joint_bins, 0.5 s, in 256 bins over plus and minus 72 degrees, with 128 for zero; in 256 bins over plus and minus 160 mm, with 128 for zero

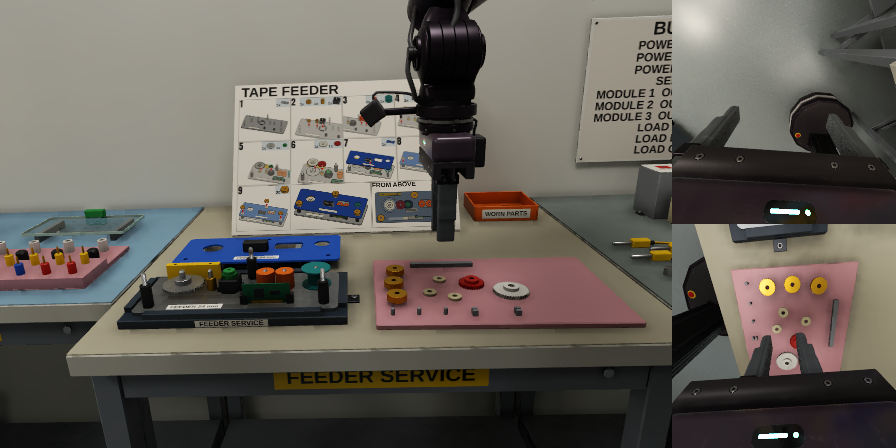R joints 50 70 -92 121 -60 -32 94, 283 -260 102, 0 0 -100, 64 -77 0, 30. L joints 73 58 -94 84 -71 -7 115, 486 355 158, 0 0 -100, 0 -100 0, 110. Torso joints 946. Base. Camera -14 278 307, 63 -71 -31, -76 -65 -4

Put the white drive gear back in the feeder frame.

109 146 117 125 168 126 94 69 128 127 128 127 128 128 128 255 128 128 128 128
